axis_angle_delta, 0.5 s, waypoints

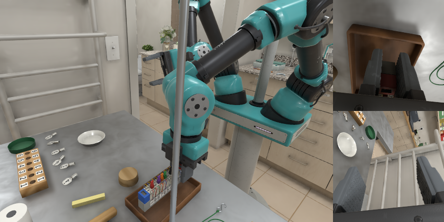R 639 -102 227, 94 -28 -20, 13 -27 96, 70. L 749 162 50, 3 0 -100, -8 100 0, 20. Camera 1030 406 385, -61 -67 -43, -74 67 3

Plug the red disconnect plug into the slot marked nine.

right position: 0.0 0.0 0.0
left position: -0.1 -0.7 -2.6; rotation: 0.02 0.07 1.00 0.5; gripper: 0.0
